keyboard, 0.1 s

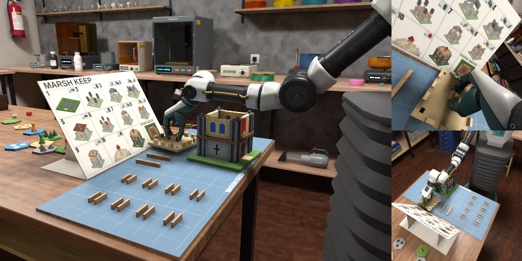R -75 308 1020, 0 100 0, -81 0 59, 21, tips 15 27 125, 24 63 126, 7 63 126, -10 40 66, -22 39 59. Base. Camera 357, 0 27 96, 100 0 0

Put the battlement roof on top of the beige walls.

> r3 x16 thumb 1 4 -2 index -1 -1 -1 middle 0 -2 -1
